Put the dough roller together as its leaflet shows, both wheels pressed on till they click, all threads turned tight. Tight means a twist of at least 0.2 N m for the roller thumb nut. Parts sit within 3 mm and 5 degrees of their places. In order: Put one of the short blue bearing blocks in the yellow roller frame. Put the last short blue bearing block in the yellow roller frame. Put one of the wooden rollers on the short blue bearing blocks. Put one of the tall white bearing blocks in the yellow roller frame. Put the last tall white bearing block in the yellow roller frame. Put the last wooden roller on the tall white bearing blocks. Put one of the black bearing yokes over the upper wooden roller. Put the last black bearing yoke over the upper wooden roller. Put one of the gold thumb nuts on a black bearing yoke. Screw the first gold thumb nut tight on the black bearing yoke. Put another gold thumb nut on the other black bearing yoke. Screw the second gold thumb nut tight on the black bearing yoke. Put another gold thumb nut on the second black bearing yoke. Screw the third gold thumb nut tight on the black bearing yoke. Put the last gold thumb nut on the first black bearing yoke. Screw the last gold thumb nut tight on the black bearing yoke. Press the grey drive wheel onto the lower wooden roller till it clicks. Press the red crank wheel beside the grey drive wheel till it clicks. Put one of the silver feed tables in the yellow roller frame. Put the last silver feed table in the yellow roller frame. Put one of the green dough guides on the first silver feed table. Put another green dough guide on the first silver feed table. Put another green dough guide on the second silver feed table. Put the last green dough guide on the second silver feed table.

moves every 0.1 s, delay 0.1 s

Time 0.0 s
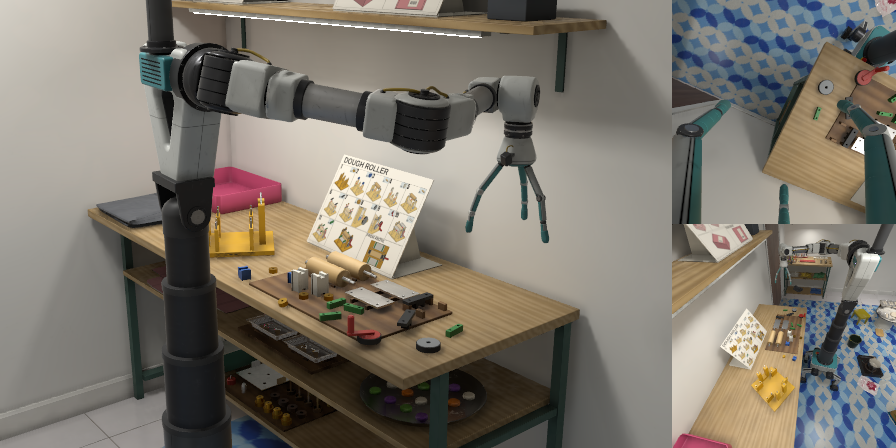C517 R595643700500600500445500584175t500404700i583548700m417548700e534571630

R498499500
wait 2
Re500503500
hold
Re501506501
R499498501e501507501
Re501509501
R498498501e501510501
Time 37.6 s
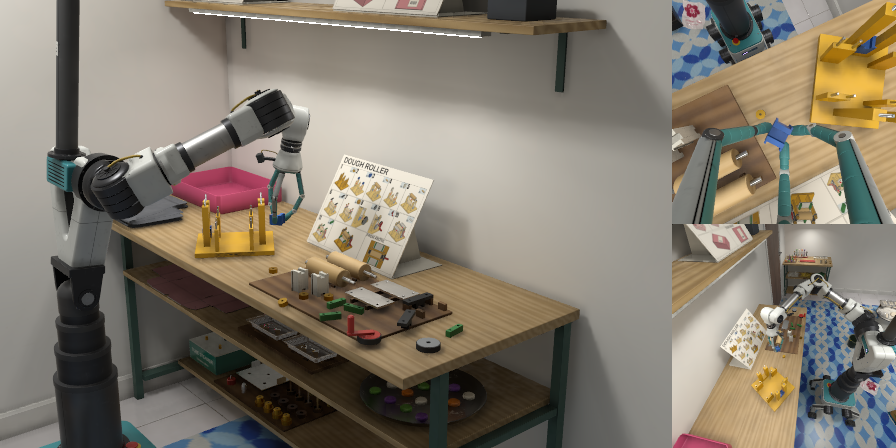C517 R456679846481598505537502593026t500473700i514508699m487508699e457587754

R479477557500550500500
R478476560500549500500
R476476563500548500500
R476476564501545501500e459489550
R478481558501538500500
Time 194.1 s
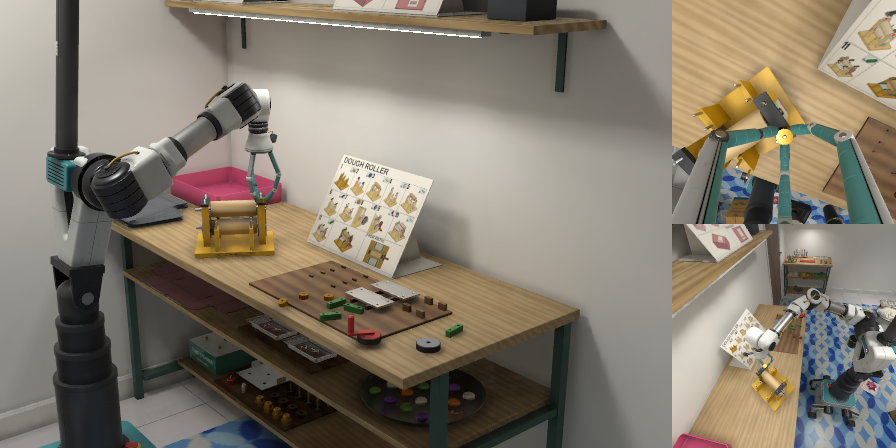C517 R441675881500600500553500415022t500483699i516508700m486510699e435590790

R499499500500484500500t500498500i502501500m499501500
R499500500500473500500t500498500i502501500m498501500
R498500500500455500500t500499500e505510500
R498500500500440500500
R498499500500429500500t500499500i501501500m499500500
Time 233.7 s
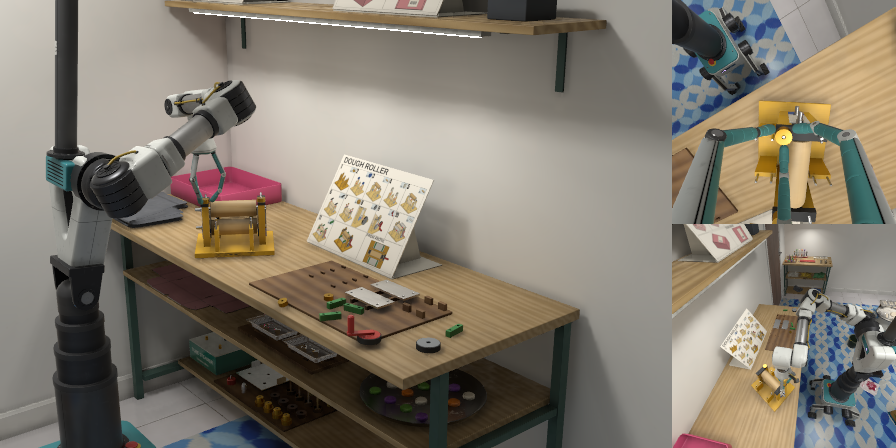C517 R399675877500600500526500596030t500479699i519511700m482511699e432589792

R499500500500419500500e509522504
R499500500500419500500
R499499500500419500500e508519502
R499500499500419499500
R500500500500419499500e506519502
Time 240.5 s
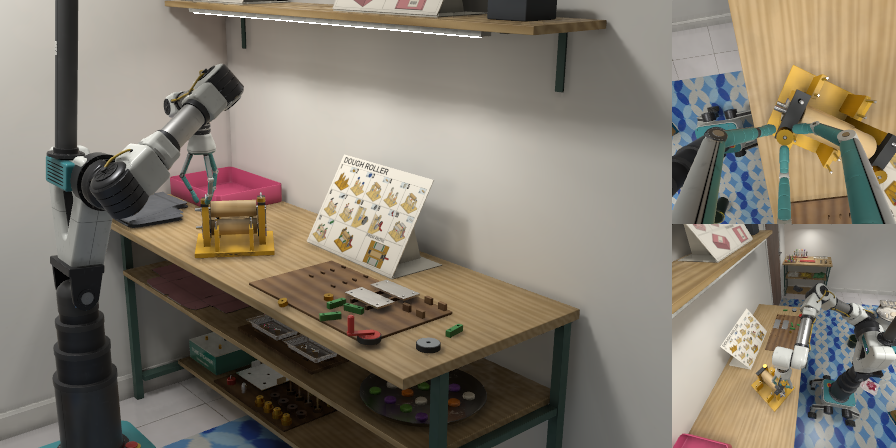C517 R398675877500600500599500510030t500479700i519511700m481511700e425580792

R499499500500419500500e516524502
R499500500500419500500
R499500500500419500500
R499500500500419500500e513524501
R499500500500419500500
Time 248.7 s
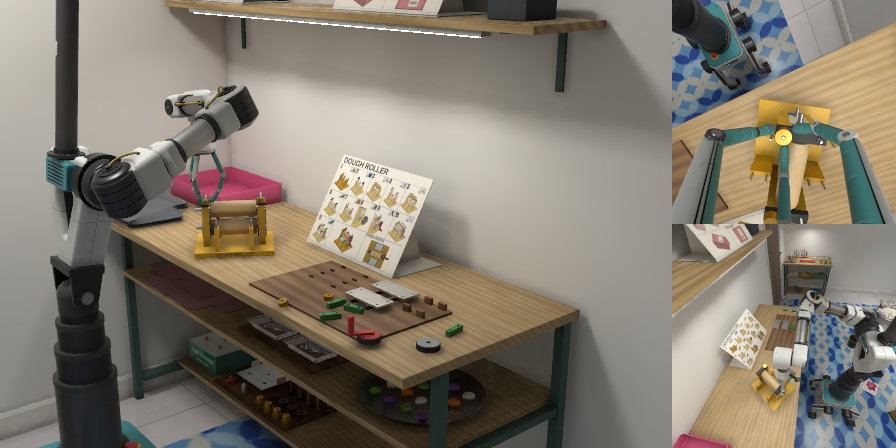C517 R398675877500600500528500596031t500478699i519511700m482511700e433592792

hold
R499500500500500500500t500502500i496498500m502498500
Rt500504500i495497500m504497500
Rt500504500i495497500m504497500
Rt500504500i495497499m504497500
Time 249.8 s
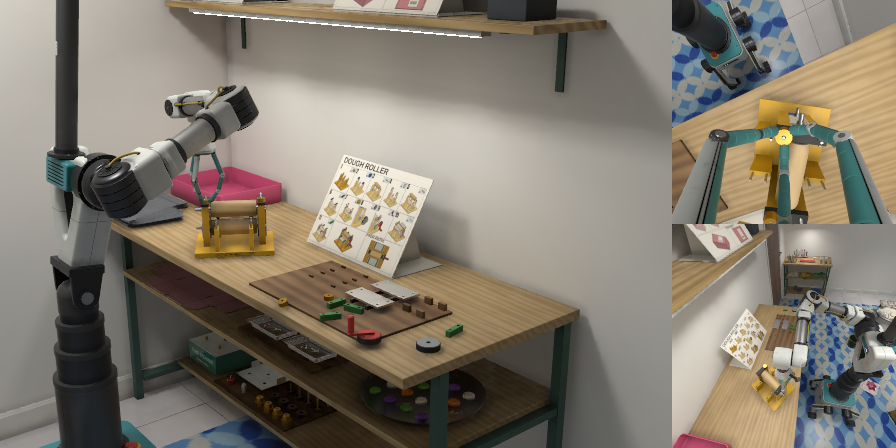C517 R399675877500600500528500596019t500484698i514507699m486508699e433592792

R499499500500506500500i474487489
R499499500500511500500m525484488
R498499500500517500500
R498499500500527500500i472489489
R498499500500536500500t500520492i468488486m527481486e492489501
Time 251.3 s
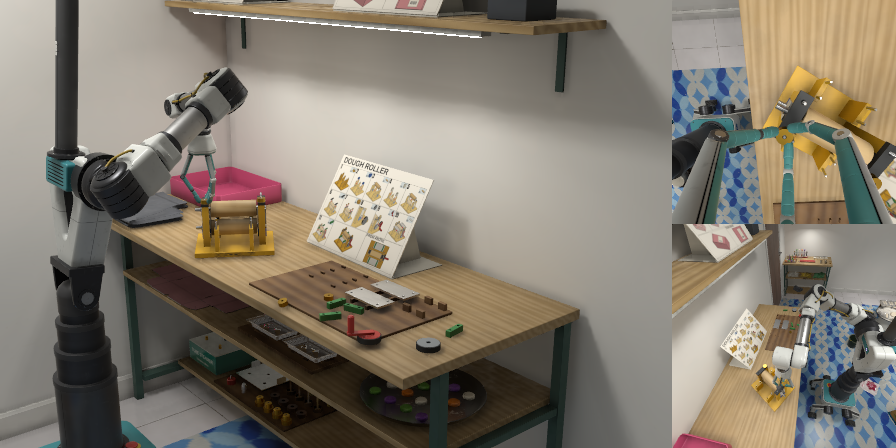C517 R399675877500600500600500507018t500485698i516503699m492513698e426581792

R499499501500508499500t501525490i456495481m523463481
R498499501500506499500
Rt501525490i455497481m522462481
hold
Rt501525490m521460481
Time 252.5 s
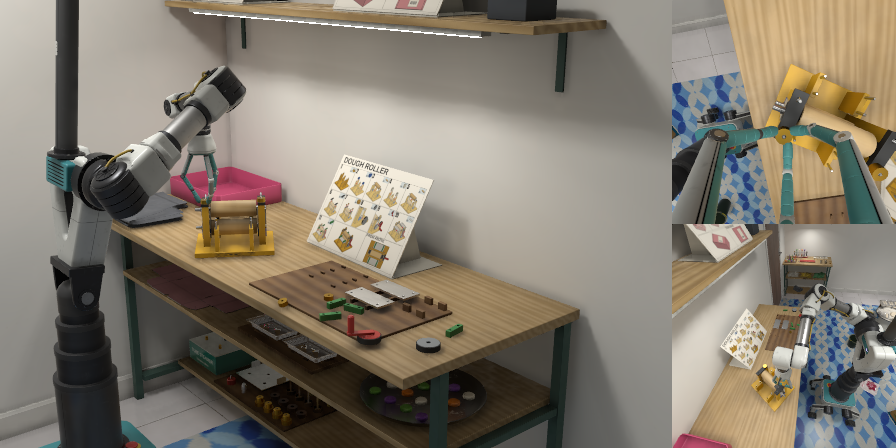C517 R399675877500600500600500497020t500484698i514508700m491513699e425580792

Rt500498500i501501500m498500500
Rt500498500i501501500m498499500
Rt500494500i506504500m493501500
Rt500493501m490500500
Rt500495501i505503500m490499500
R499499499t500499501m495499500
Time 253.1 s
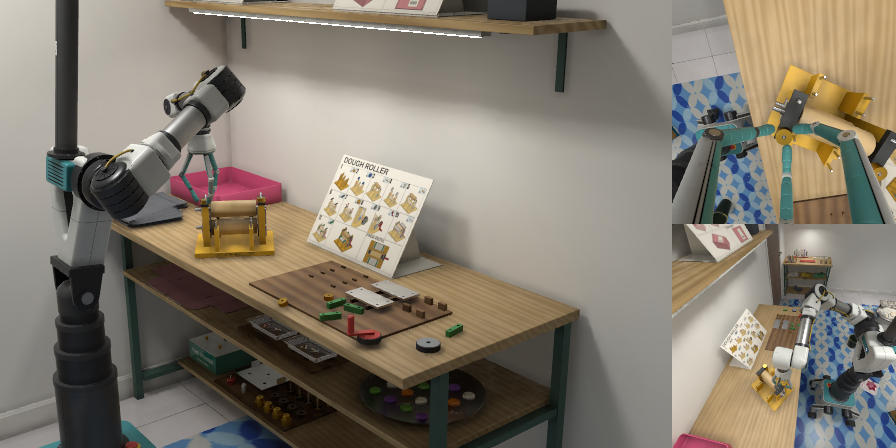C517 R399675877500600500600500497033t500476698i520512700m483515699e425580792

R499494499m499499500
R501488497
R508489489500498500500e507493489
R517494479500495500500t500499500e516493481
R531503464499490500500e530495468
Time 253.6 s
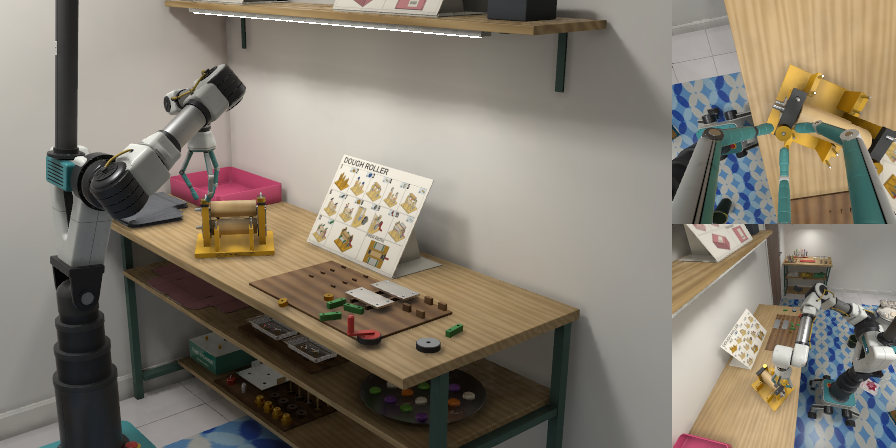C517 R399672876500600500600500497038t500475699i522513700m478513699e426579790

R542510452500484500500e541499458
R551514443500479500500e548502447
R554517437500475500500e550507441
R556518435499472500500e549512437
R556518435499469500500e546516434
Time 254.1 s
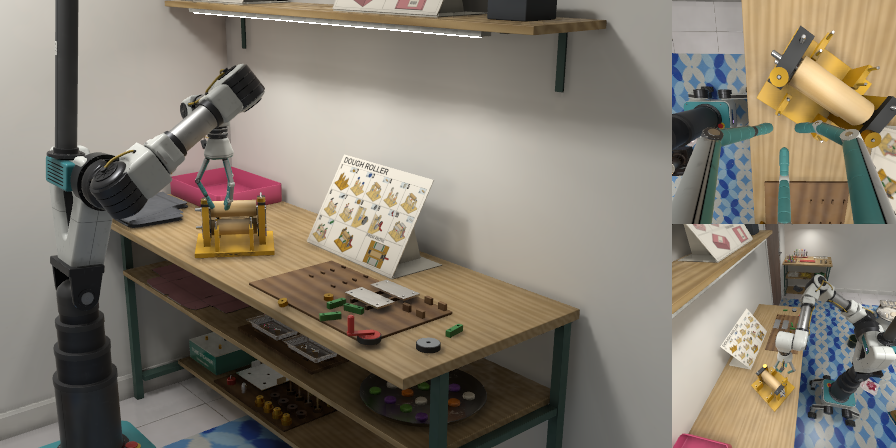C517 R416676859500600501598500518038t500474699i522513700m478513699e441577773

R556519435499467500500e541518433
R556519435499465500500e537521431
R555518435499464500500e533525430
R556518435499463500500e528527429
R556518435499463499500e522527430
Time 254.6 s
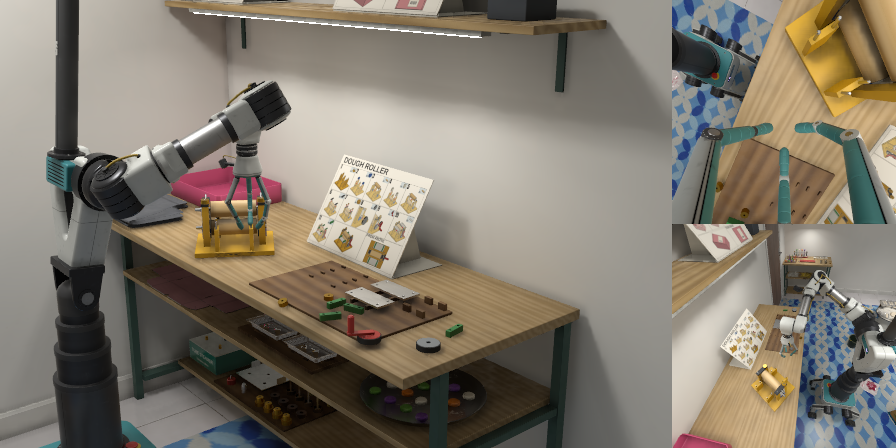C517 R439683833500600501581500559038t500474699i522513700m478513699e457584746

R556519435499463499500e517528429
R556518435500464499500e511527431
R556518435499465499500e507529431
R556518435499466499500e502528433
R556518435499468500500e498527437
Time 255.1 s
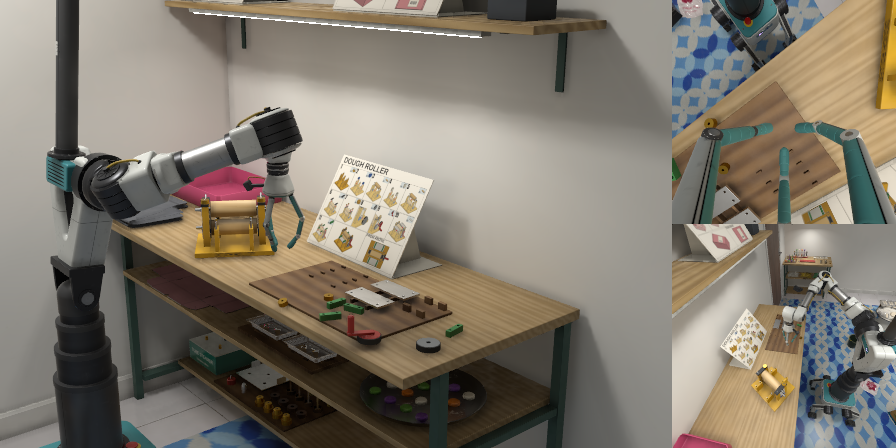C517 R462690807500600501543499590038t500474699i522513700m478513699e464595718

R556518435499470500500e495528441
R555518436499473499500e492527444
R550517441500478499500e491523453
R544516449500483499500e492520464
R530516464499489499500
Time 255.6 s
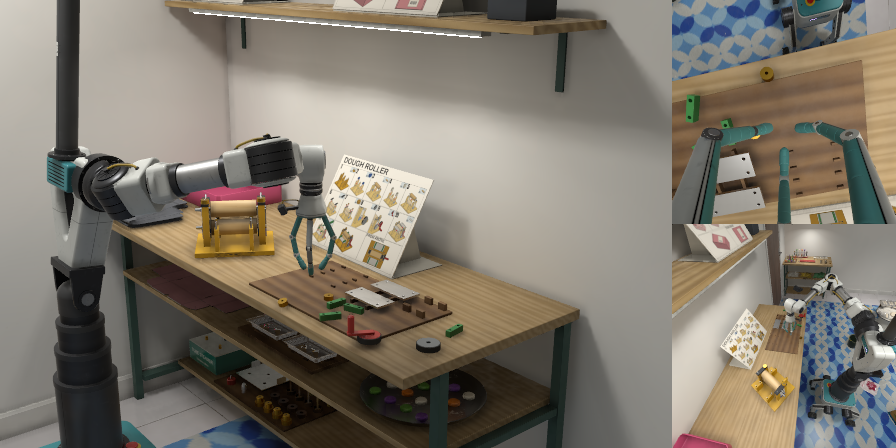C517 R484698782500600501505499600038t500474699i522513700m478513699e462605695

R518518478499493499500
R509514490
R503509496
hold
hold
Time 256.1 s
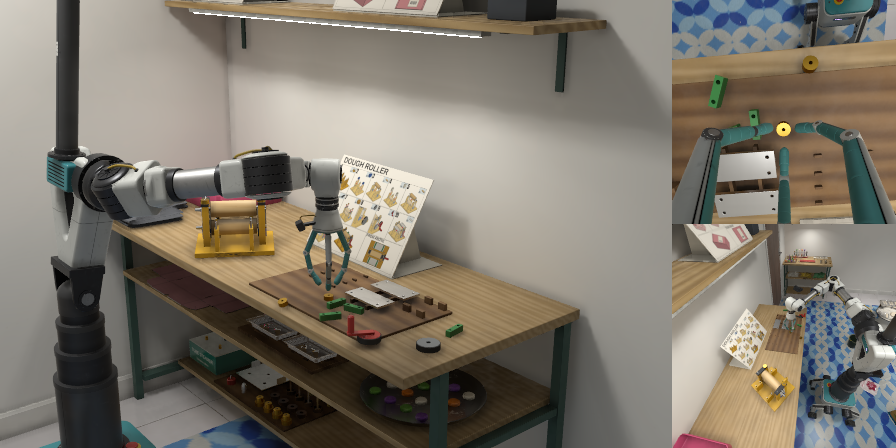C517 R492704773500600500494500600038t500474699i522513700m478513699e461609689

hold
hold
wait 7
R499506501
R499513501
R499520501
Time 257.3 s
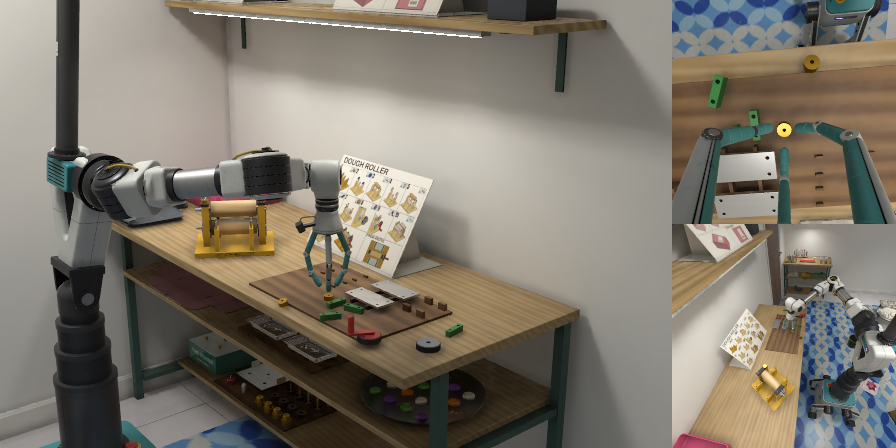C517 R493704773500600500494500600038t500474699i522513700m478513699e461610689

R499522501
R499517500e502516500
hold
hold
hold
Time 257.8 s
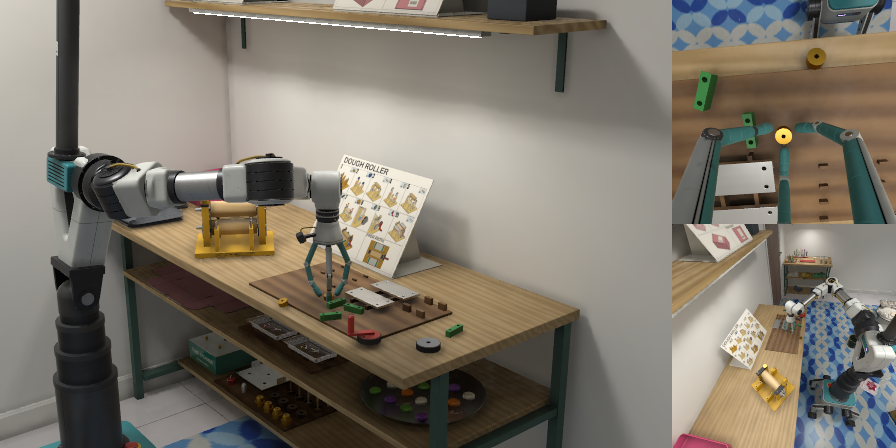C517 R493712773500600500494500600038t500474699i522513700m478513699e462614690

hold
hold
Rt500505500i496497500m504497500
hold
Ri495497500
Rt500505500i495497500m504498500
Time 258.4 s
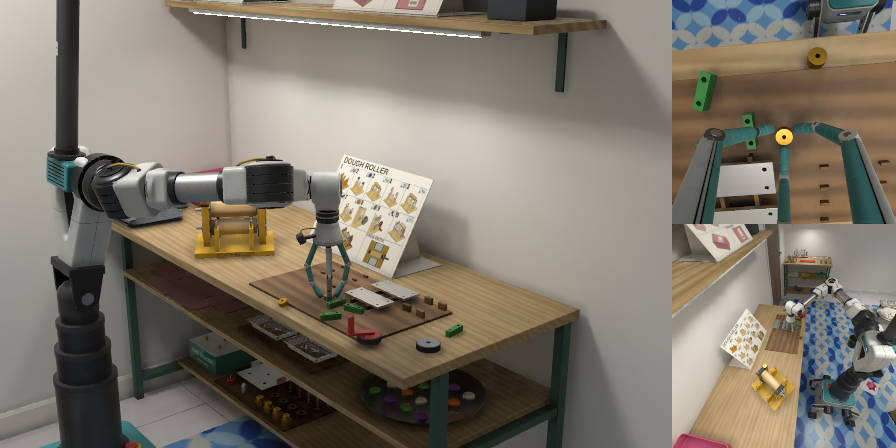C517 R493712773500600500494500600031t500478699i519511700m481511699e462614689

Ri495497500m504498500
Rt500505500i495497500m504498500
Rt500500501i499500500m504498500
Rt500503499i495497498m504497499
Rt500508497i489494495m510494496
Rt500509496i488493495m510494496
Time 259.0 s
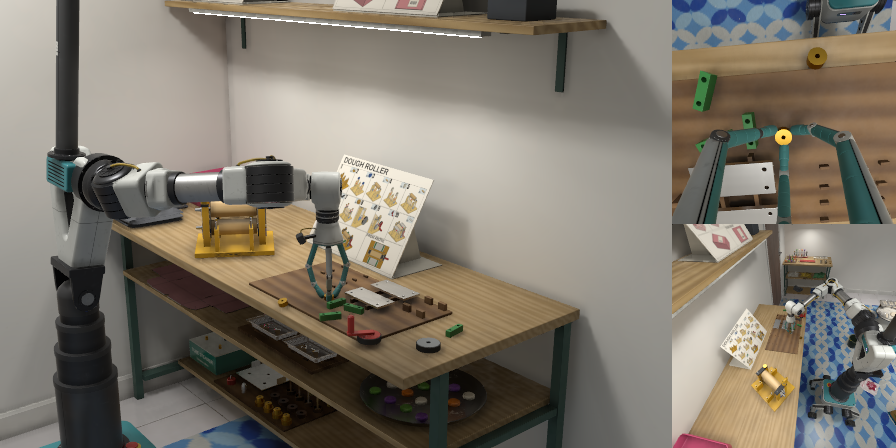C517 R493712773500600500494500600022t500482700i515509700m485509700e462614689

Rm511494496
hold
Rt500507498
hold
hold
R498494501
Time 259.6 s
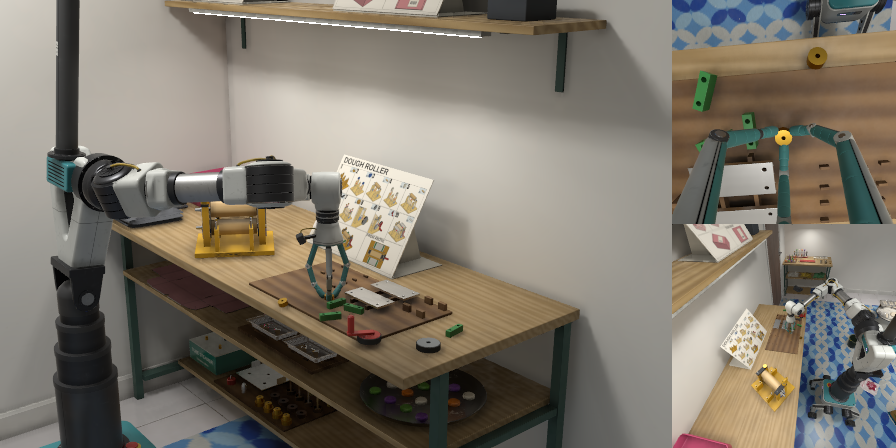C517 R493712773500600500494500600020t500484698i514508699m485509699e462614689

R498488501
R499480501
R499477500
R499481499
R498488500
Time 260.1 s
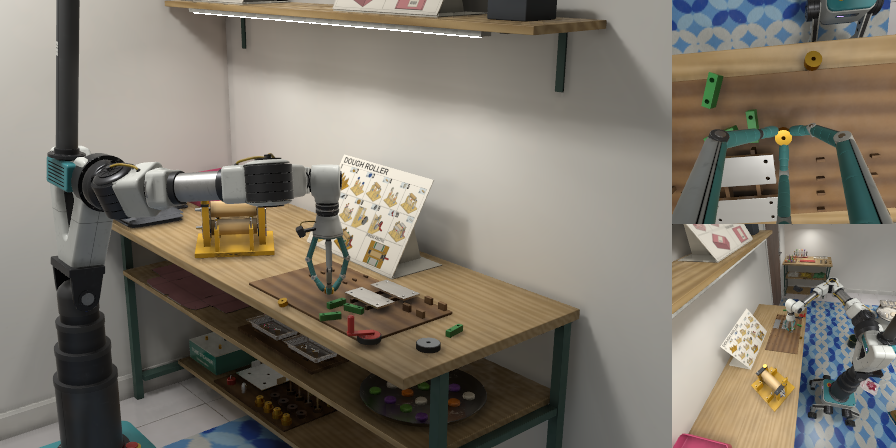C517 R493706773500600500494500600020t500484698i514508699m485509699e461613689

hold
hold
R499498500
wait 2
R498493501
R495487505
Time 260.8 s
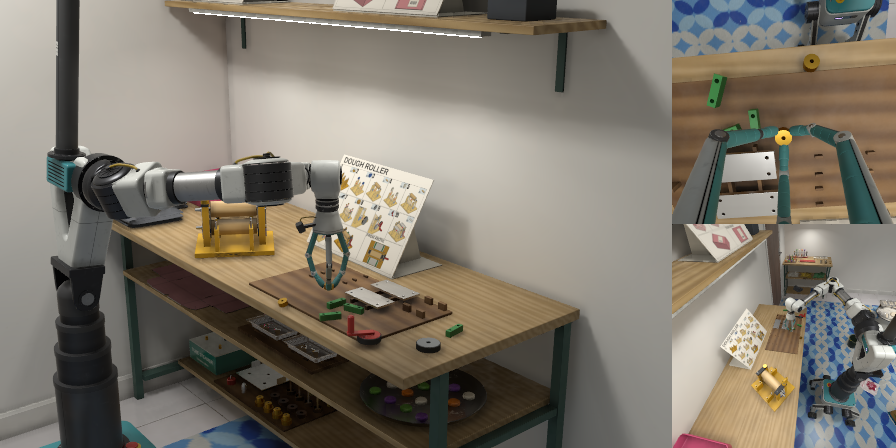C517 R493704773500600500494500600020t500484698i514508699m485509699e461613688

R487482515500495500500
R477482527500488500500e505489518
R465481542500477500500i489495496m512494495e508485529
R456481554500468500500e510482541
R450480561500460500500e511483550
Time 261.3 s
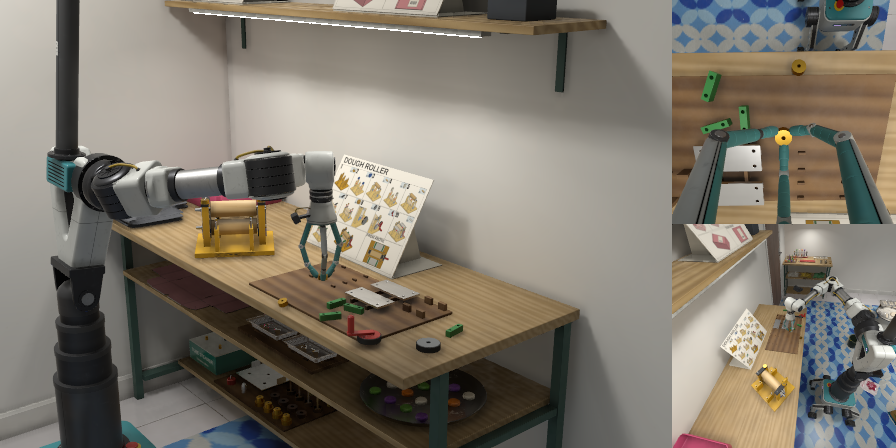C517 R487699780500600500484500599020t500484698i514508699m485509699e462609693

R448481563500455500500e509482552
R449481561500452500500
R450482559500451500500
R453482556500451500500
R454483554500450501500e501492552
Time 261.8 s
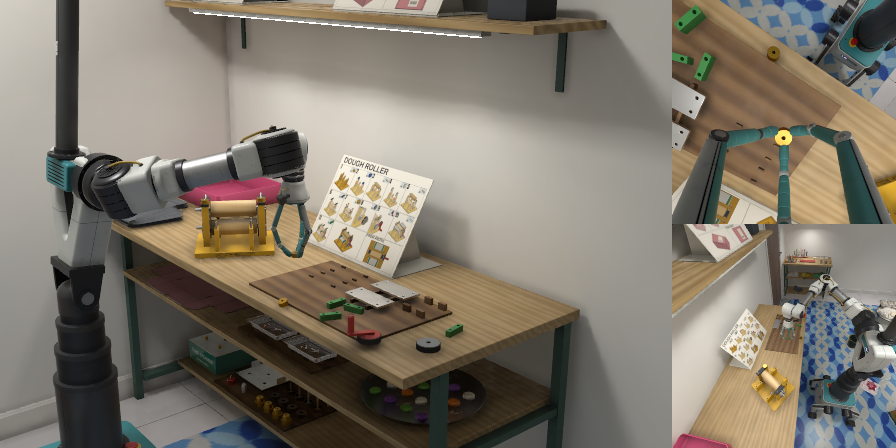C517 R468691803501600500431501573020t500484698i513508699m485509699e466602713

R456484552500450501500e498491552
R457484551500450501500e496492551
R458484551501450500500e494494552
R458484550501450500500
R458484550501450500500
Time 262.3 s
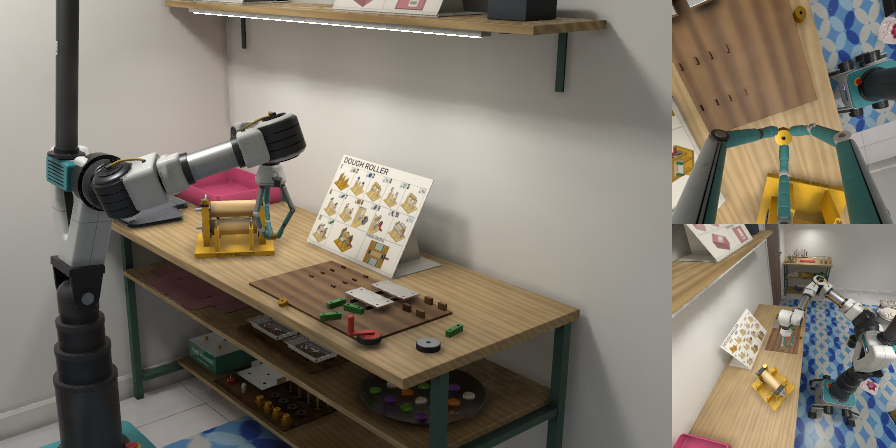C517 R452685824500600500401500513020t500484698i513508699m485509699e465598735

R459485549500450500500
R459485550500450500500e486501551
R458485550500450500500e483501553
R457484551501450500500t500508498i488494496m513493495e480500554
R456484552501450500500t500509498i486493495m515492494e478503553
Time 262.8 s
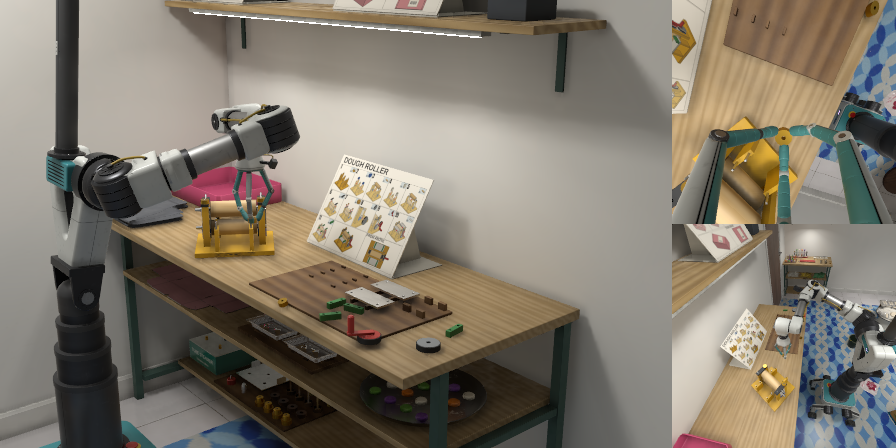C517 R436679844500600500415500448020t500484698i513508699m485509699e460598756

R455483554501450500500t500510497i485492494m517491493e473505555
R453483556501450500500
R451482559500450500500m516491494e461506561
R449481562500451500500e454505562
R447480563501455500500e447504562
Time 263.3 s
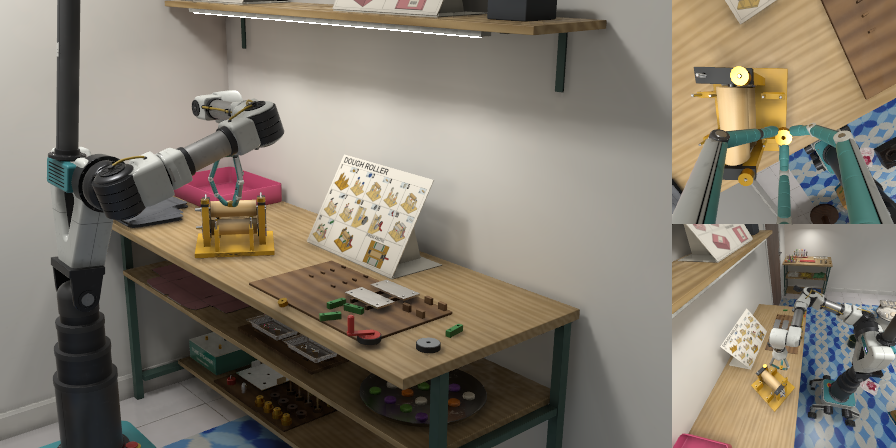C517 R419673866500600500467500406019t500484699i514507699m486509699e449599779

R448483561501459500500e444505557
R456487553501468500500
R464493541501477500500t500509498i486494496m514492495
R476503526501486500500t500506499i489496497m511493496
R487512514
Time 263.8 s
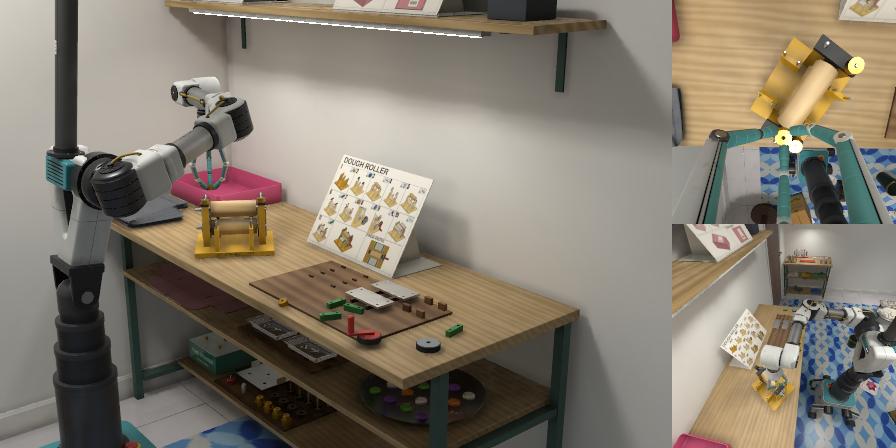C517 R401667888500600499518500402019t500484699i513508699m486509699e428601801

R494513506t500507498
R497509502i490495497m512494496
hold
hold
hold
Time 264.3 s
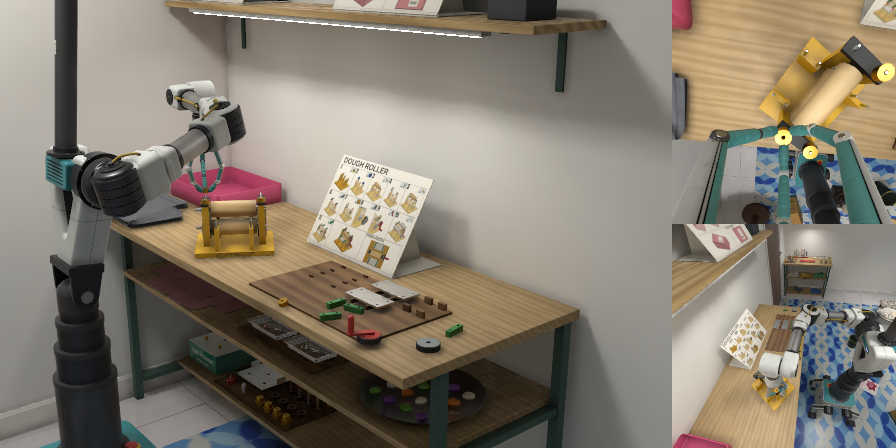C517 R397670892499600500524500403020t500483699i514508700m485508699e425604804

R500500499
hold
hold
R499500499
hold
hold
hold
hold
R499500499
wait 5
R499500499500500499500
R499501498
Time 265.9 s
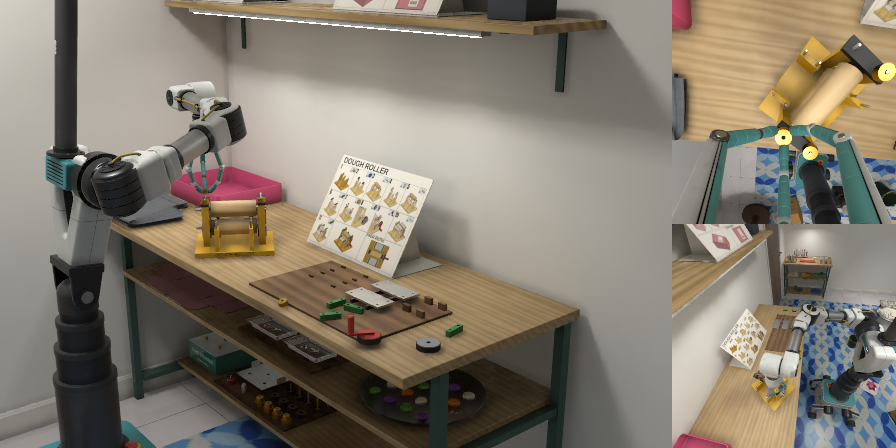C517 R398671892499600500524500403020t500483699i514508700m485508699e425604804

hold
R499501499
R499502499
R499503500
R499503500
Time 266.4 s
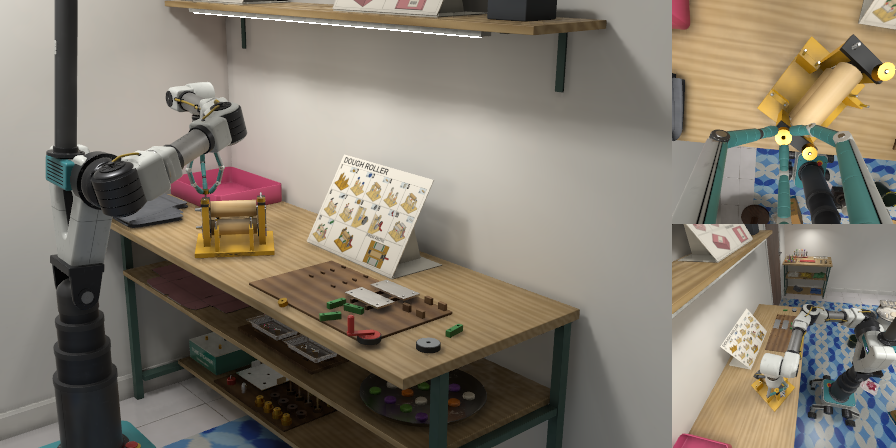C517 R398671892500600500524500403020t500483699i514508700m485508699e425604804

R499503500
R499503499
hold
hold
hold
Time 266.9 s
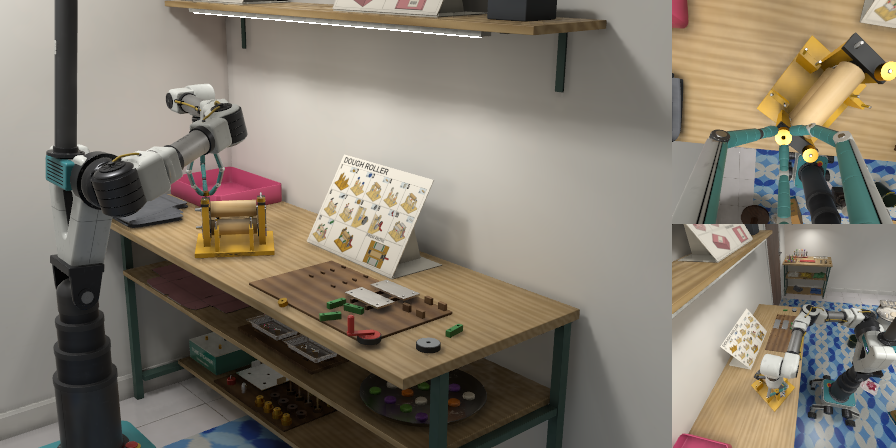C517 R398673892500600500524500403020t500483699i514508700m485508699e426605804

hold
R499502500
R499504500
R499504500
R499504499
R499502499
R499501499500501500500
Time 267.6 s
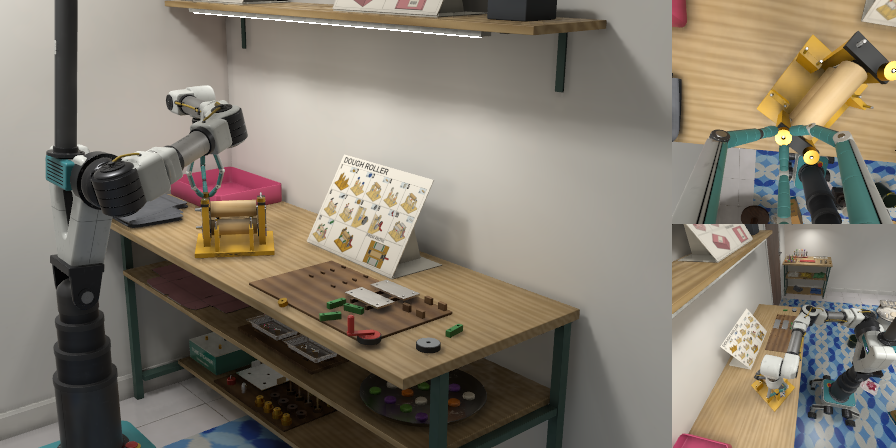C517 R398674892500600500524500403020t500484699i514508700m485509699e426605804

R499500499500508500500e498496501
R499500499500519500500
R499500499500538500500
R499500499500556500500e496494502
R499500499499569500500e495489499
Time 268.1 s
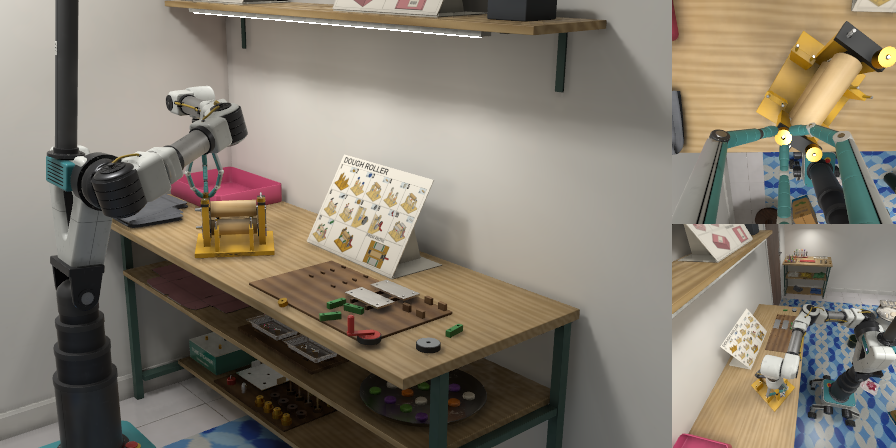C517 R398674892500600500507500400020t500483699i514507700m485509699e426604803

R499500499500575500500
R499500499500577500500e495488500
R498500499500577500500i489496496m511493496
R498500499500578500500t500509497i487496495m512492495e493486499
R498500499500578500500t500510497i485495495m514491495
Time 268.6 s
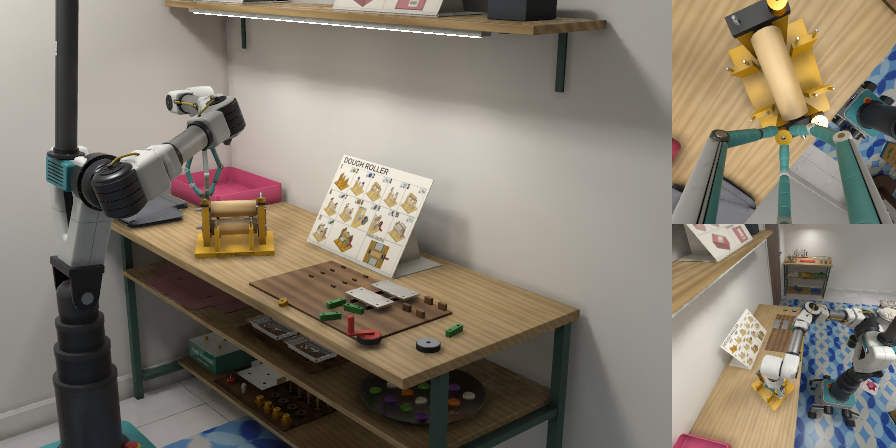C517 R397674891500600500421500438020t500484699i514507700m485509699e424600803

R498500500500578500500t500511496i484494494m515490494e490484500
R498500500500578500500
R498500500500578500500e488484501
R498500500500578500500
R499500500500579500500e487484500
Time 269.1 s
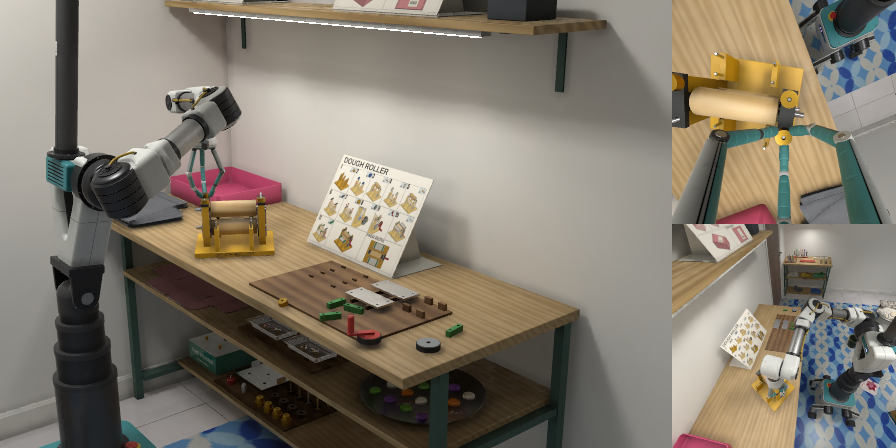C517 R397674891500600500408500538019t500484699i513508699m485509699e421593803

R499500501500579500500
R499500501500579500500e485486502
R499500501500578500500e490491501
R500500500500578500500e495495500
R500500500500578500500e498499500
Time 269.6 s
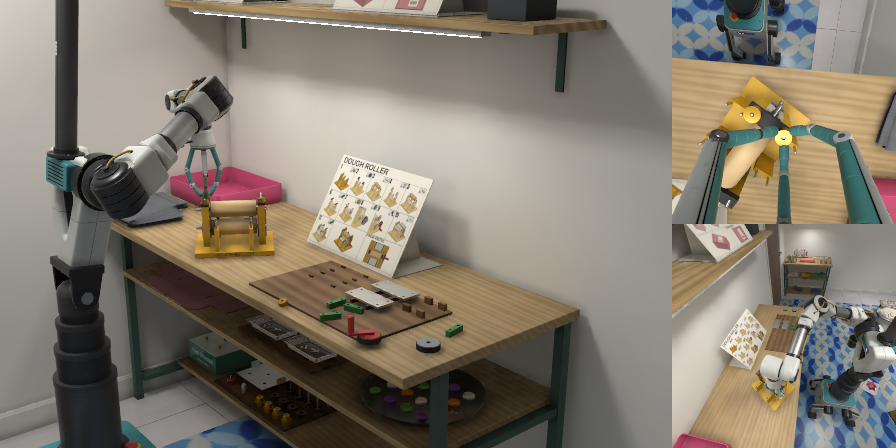C517 R397674892500600500488500599019t500484698i513507699m485509699e416587802

R500500500500578500500e501503501
R500500500500578500500
R500500500500578500500e501503501
R500500500500579500500e500502501
R500500499500579500500e501502501
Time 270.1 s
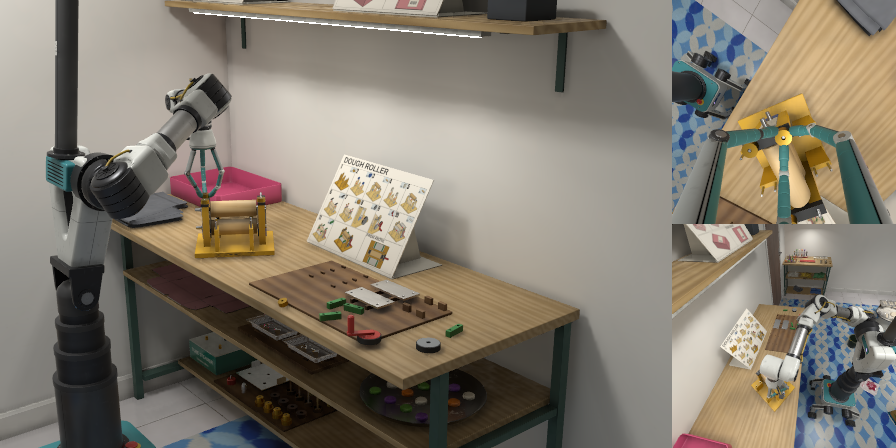C517 R397674892500600500581500559019t500484698i513507699m485509699e415586802

R500500499500579499500
R500500499500578499500
R500500499500574499500
R500500499500555500500
hold
